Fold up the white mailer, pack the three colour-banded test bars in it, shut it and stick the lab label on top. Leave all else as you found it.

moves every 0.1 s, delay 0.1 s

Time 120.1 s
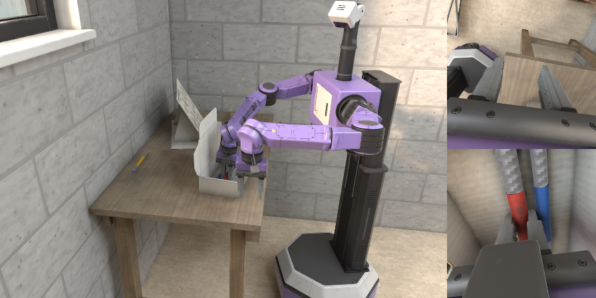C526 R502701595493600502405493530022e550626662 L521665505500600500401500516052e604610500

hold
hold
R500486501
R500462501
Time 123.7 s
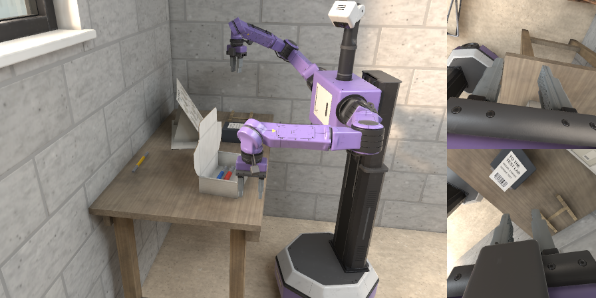C526 R515614718500600500425500566030e586592751 L521665505500600500401500516052e604610500

B500500503
B500500510
B500500522
L501500499 B500500535
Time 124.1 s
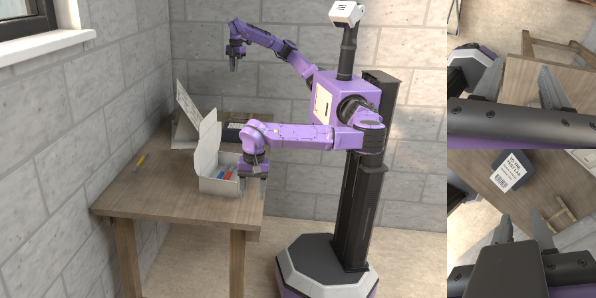C526 R513614715500600500423500564030e582592750 L525665502500600500401500513052e608610499

R500499498 B500500546
R500499497 L501500498 B500500555
L501500498 B500500563
L501500499 B500500570
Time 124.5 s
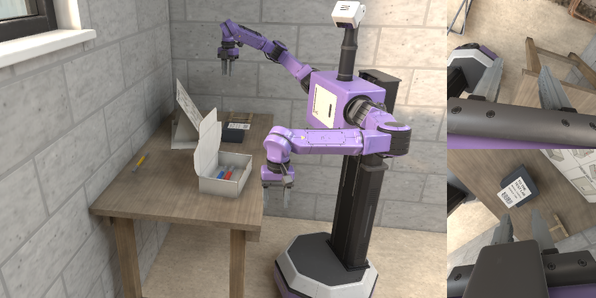C526 R501614694500600500414500552030e564591739 L546665486500600500400500498052e629610496

R500500499 B500500575
L501500500 B500500579
L501500500 B500500581
B500500581
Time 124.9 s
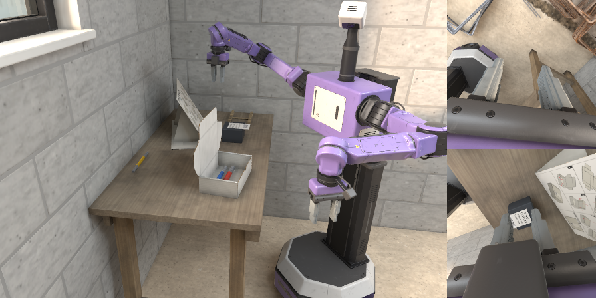C526 R491614661500600500405500531030e542591720 L582665469500600500403500475052e661610497

B500500578
B500500575
B500500570
B500500563
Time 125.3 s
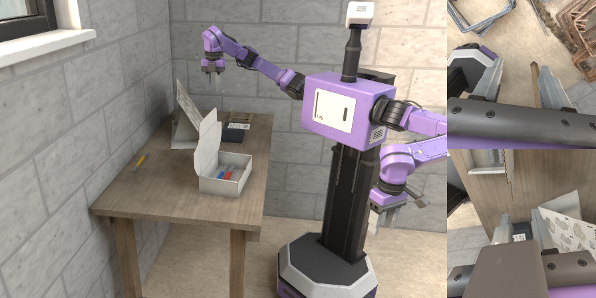C526 R488614628500600500400500509030e525591696 L619665460500600501411500454052e690610505

B500500554
B500500544
R499500502 B500500534
L498499501 B500500522
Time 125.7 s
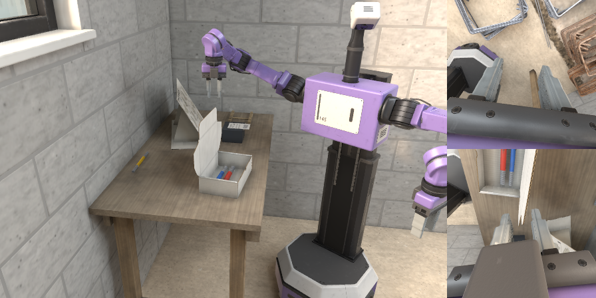C526 R490614607500600500400500495030e517591680 L643665459500600501418500443052e706610514

R499500502 B500500510
R499500502 L497500500
L498500500 B501500499
B502500498
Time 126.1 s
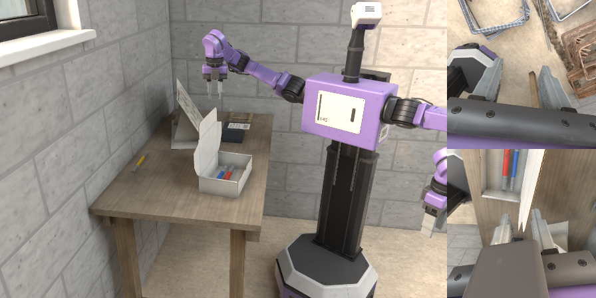C526 R490614605500600500400500494030e516591678 L645665459500600500419500441052e708610514

B503500498
B504500497
B505500497
B506500496
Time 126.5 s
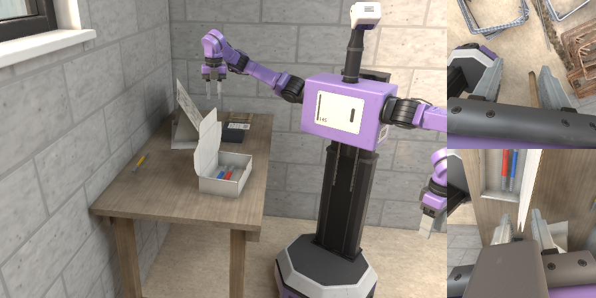C526 R489614605500600500400500494030e515591678 L643665458500600500419500442052e706610513

B507500496
B508500495
B508500495
B509500495
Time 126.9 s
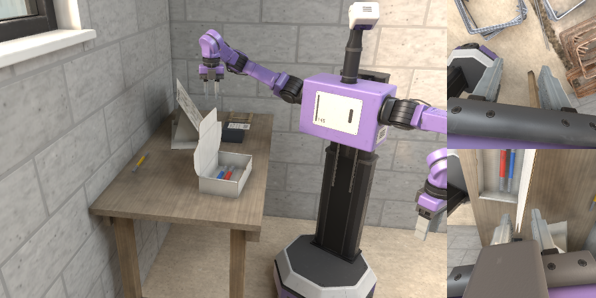C526 R486614604500600500400500496030e514591677 L639665455500600500418500443052e703610510

B509500495
B510500494
B510500494
B511500494
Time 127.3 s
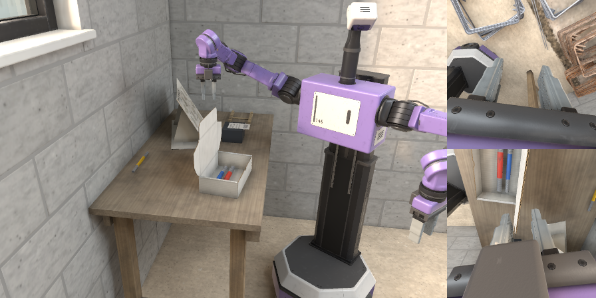C526 R483614604500600500400500497030e512591676 L633665452500600500417500444052e698610505

B511500494
B511500493
B511500493
B511500493
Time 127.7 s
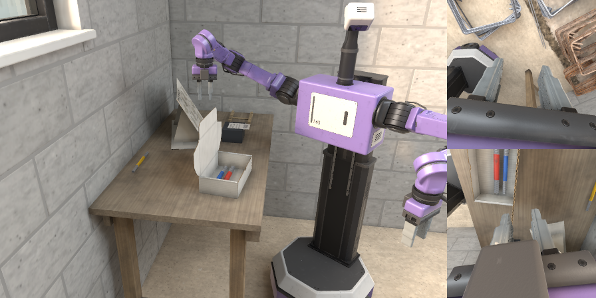C526 R480614603500600500400500499030e510591675 L627665449500600500416500446052e692610501

B511500494
B511500494
B511500494
B510500494
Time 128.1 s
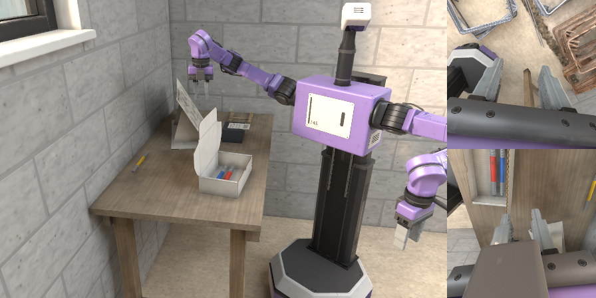C526 R476614603500600500400500501030e507591674 L620665446500600500415500447052e687610496

B509500494
B509500494
B509500495
B509500496
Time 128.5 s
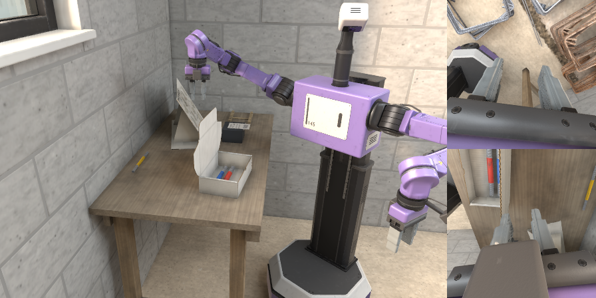C526 R473614603500600500400500503030e506591673 L615665443500600500414500449052e682610493

B508500496
B507500496
B505500496
B505500497
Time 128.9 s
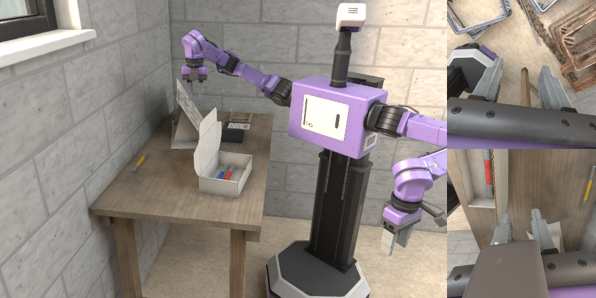C526 R471614602500600500400500504030e504591672 L610665441500600501414500450052e679610490

B504500498
B503500498
hold
B501500499
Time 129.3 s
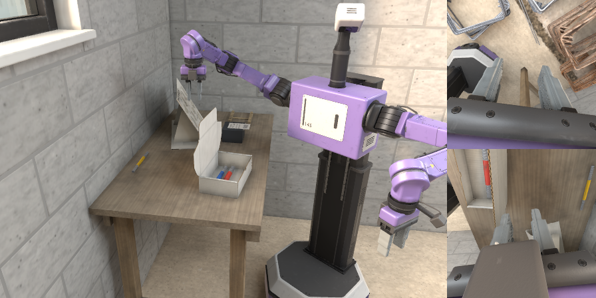C526 R470614602500600500400500504030e504591672 L608665440500600501413500450052e677610489

hold
hold
hold
hold
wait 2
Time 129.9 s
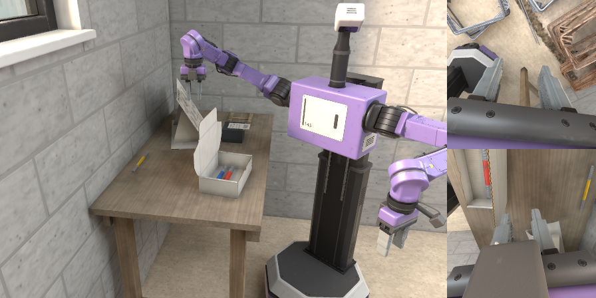C526 R470614602500600500400500504030e504591672 L608665440500600500413500450052e677610488

hold
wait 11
B500500504
B500500518
L501500500 B500500536
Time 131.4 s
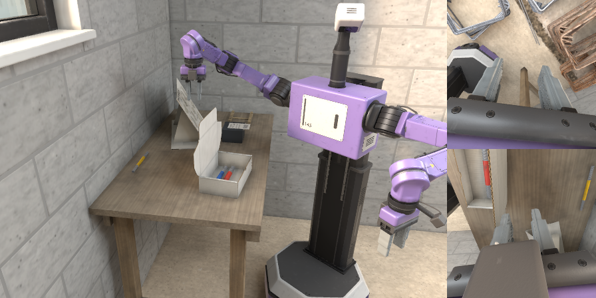C526 R470614600500600500400500503030e502591670 L611665440500600500414500449052e679610490

R501499498 B500500549
R502499497 L503501499 B500500549
B500500538
B500500519
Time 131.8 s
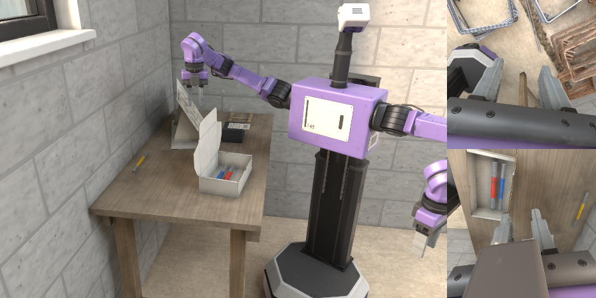C526 R473614579499600500401499489030e496591653 L635665440500600501422500438052e695610499

R498501503
L496498501
hold
hold
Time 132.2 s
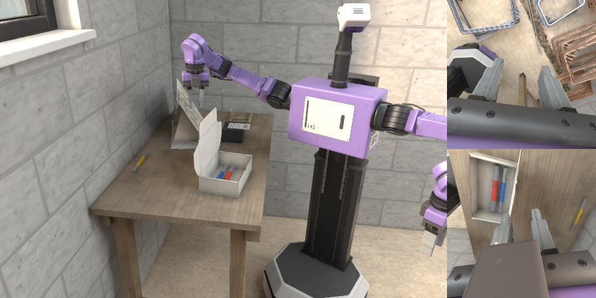C526 R473614579500600500401500489030e496591653 L635665441500600500422500437052e695610499

hold
hold
L500500501
R499500501
